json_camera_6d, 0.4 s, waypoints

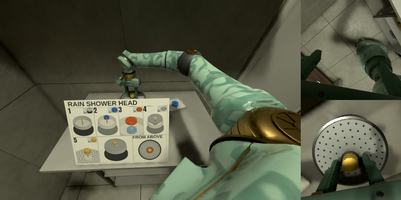R -112 -36 648, 0 74 67, -98 -15 16, 44. L -470 233 32, 0 74 67, 76 -44 49, 110. Base. Head -41 42. Camera 546, 0 -74 -67
{"right": {"position": [-0.112, -0.036, 0.648], "rotation": [-0.220, 0.653, -0.725, -0.976, -0.148, 0.162], "gripper": 0.044}, "left": {"position": [-0.470, 0.233, 0.032], "rotation": [-0.655, -0.506, 0.561, 0.755, -0.441, 0.485], "gripper": 0.110}, "base": [0.000, 0.000, 0.000], "head": [-0.716, 0.733]}

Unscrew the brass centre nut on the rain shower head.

{"right": {"position": [-0.112, -0.035, 0.648], "rotation": [-0.889, 0.308, -0.338, -0.457, -0.592, 0.664], "gripper": 0.044}, "left": {"position": [-0.470, 0.233, 0.033], "rotation": [-0.656, -0.506, 0.560, 0.755, -0.438, 0.488], "gripper": 0.110}, "base": [0.000, 0.000, 0.000], "head": [-0.707, 0.730]}
